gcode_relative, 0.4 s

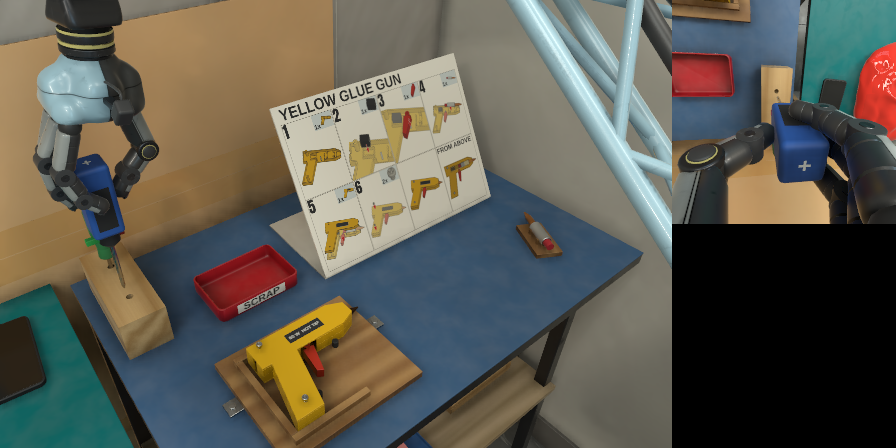R 889 50 1011, 3 15 -99, 9 98 15, 36, tips 0 -21 174, 30 14 175, 0 38 180, -30 16 176. Camera 233 230 1407, 59 -53 -60, -67 -74 -1

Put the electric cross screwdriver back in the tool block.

G91 G1 X-4.8 Y1.2 Z-28.3 A-0.4 B1.0 C0.0 S20.8
